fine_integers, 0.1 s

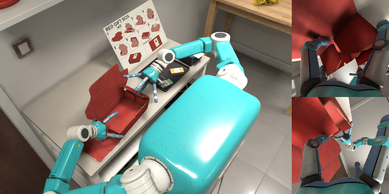R 387 -99 1041, 9 86 -50, -32 49 81, 105, tips 0 -45 125, 98 0 107, 0 73 123, -99 0 106. L 406 97 924, 3 -72 -69, 100 4 0, 126, tips 0 93 110, 44 0 122, 0 -77 122, -84 0 117. Base. Camera -148 447 1901, 43 -48 -76, -76 -65 -2
38749,-9921,104110,-3480,25052,14287,10456,0,-4503,12530,9794,0,10681,0,7293,12288,-9854,0,10632,40646,9706,92377,17115,17708,-7268,12610,0,9318,10973,4434,0,12205,0,-7678,12244,-8382,0,11739,0,0,0

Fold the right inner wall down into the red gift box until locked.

39275,-11551,102082,-4044,23648,16262,10871,0,-5441,12313,9820,0,10656,0,7261,12301,-9990,0,10512,40690,9553,91652,17043,17699,-7387,12610,0,9138,11113,6134,0,12150,-100,-7098,12566,-8373,0,11747,-4,0,-1
